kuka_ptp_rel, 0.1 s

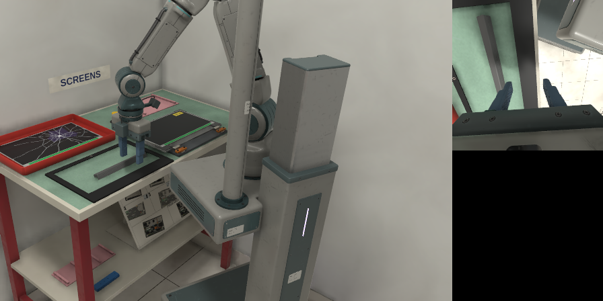R joints -32 16 37 133 -17 35 148, 208 322 77, 0 1 -100, -92 -40 0, 56. Torso joints 459. Base. Camera -849 685 669, 75 -49 -45, -51 -86 8

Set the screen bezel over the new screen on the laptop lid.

PTP_REL {A1 -0.40, A2 0.55, A3 -0.45, A4 0.19, A5 -0.65, A6 -0.63, A7 0.53}
